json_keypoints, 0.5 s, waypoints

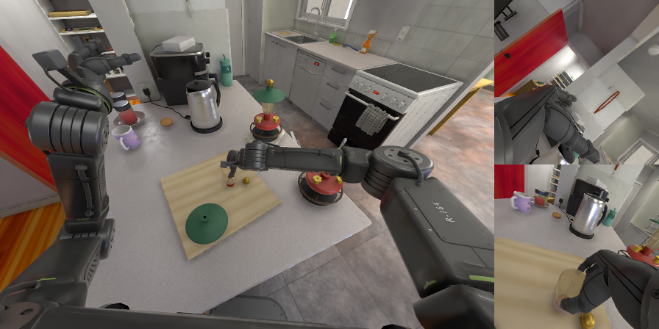R 531 90 1024, -3 35 -94, 96 26 7, 31, tips 13 10 105, 13 70 106, 5 37 57, -9 34 52, -17 33 46. L 518 286 1395, 91 -37 17, -36 -93 -12, 81, tips 13 10 103, 18 -89 104, 3 -89 105, -11 -90 102, -24 -88 86. Base. Camera 141 -1 1485, 67 4 -74, 6 -100 0
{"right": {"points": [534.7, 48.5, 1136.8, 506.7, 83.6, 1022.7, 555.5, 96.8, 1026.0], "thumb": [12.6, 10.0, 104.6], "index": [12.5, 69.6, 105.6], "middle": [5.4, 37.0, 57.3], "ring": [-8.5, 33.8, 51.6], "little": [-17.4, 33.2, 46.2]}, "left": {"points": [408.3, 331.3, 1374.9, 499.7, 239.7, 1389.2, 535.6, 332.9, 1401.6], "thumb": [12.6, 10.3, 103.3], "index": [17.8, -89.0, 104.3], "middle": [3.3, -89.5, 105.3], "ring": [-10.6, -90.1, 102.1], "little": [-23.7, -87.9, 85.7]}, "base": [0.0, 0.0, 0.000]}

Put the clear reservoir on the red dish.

{"right": {"points": [532.3, 17.1, 1186.7, 513.0, 54.9, 1073.1, 547.8, 62.8, 1075.4], "thumb": [13.5, 25.3, 102.5], "index": [13.8, 54.0, 103.7], "middle": [5.4, 37.0, 53.8], "ring": [-8.5, 34.7, 48.6], "little": [-17.4, 33.3, 43.8]}, "left": {"points": [408.3, 331.3, 1375.0, 499.7, 239.8, 1389.2, 535.7, 332.9, 1401.6]}}
